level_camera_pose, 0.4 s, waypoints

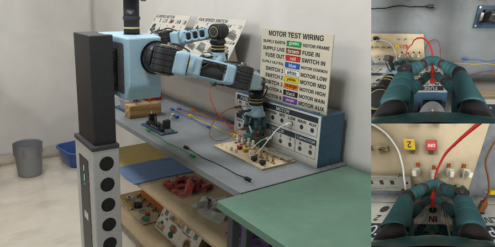R 303 574 1854, 0 100 0, -55 0 84, 0, tips 18 -3 131, 19 7 132, -19 10 130, -19 -11 130. L 141 359 1932, 0 100 0, -52 0 86, 0, tips 19 3 131, 19 -6 132, -19 -12 131, -19 10 131. Base. Camera 1437, 0 27 96, 100 -1 0
R576644714500600500445500584000t500500500i500500500m500500500r500500500 L535590733500600500448500586000t500500500i500500500m500500500r500500500 B500500500

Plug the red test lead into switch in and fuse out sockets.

R577643714500600500445500584000t500527481i500461470m500465474r500536475 Lt500474482i500539469m500538472r500463472
